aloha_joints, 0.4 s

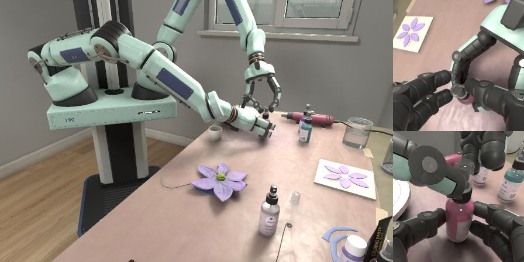R joints -38 85 15 63 54 35 -38, 443 532 796, -21 87 -44, 97 23 0, 31, tips 0 -27 176, 15 26 178, -15 26 178. L joints 69 4 17 129 55 25 -60, 441 535 875, 61 -5 -79, -43 -86 -27, 17, tips 0 20 176, 15 -19 178, -15 -19 178. Torso joints 414. Camera 1217 9 1180, -87 28 -41, 31 95 1
[1.199, 0.076, 0.291, 2.260, 0.953, 0.440, -1.046, 0.11, 0.000, 0.020, 0.176, 0.015, -0.019, 0.178, -0.015, -0.019, 0.178, -0.659, 1.482, 0.254, 1.104, 0.941, 0.616, -0.666, 0.20, 0.000, -0.027, 0.176, 0.015, 0.026, 0.178, -0.015, 0.026, 0.178, 0.414]

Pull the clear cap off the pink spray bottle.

[1.199, 0.076, 0.291, 2.260, 0.955, 0.440, -1.048, 0.08, 0.000, 0.019, 0.176, 0.015, -0.013, 0.178, -0.015, -0.020, 0.178, -0.658, 1.482, 0.254, 1.104, 0.940, 0.616, -0.666, 0.11, 0.000, -0.014, 0.172, 0.015, 0.017, 0.174, -0.015, 0.016, 0.174, 0.414]
